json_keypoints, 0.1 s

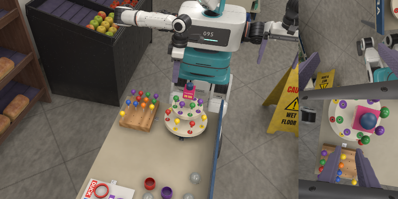R 411 -109 250, 6 -3 -100, 100 7 6, 31. L 340 300 353, 0 0 -100, 0 -100 0, 128. Base. Camera 1386 25 1027, -71 -19 -68, -25 97 0
{"right": {"points": [404.0, -105.5, 369.4, 385.9, -110.5, 248.1, 437.0, -106.8, 251.2]}, "left": {"points": [339.7, 299.8, 473.3, 339.8, 225.6, 353.4, 339.7, 373.6, 353.1]}, "base": [0.0, 0.0, 0.000]}

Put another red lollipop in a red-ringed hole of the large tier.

{"right": {"points": [397.8, -145.1, 335.3, 378.1, -153.7, 214.5, 428.2, -142.5, 216.4]}, "left": {"points": [340.0, 299.7, 473.1, 340.0, 225.6, 353.2, 339.9, 373.6, 353.1]}, "base": [0.0, 0.1, 0.000]}
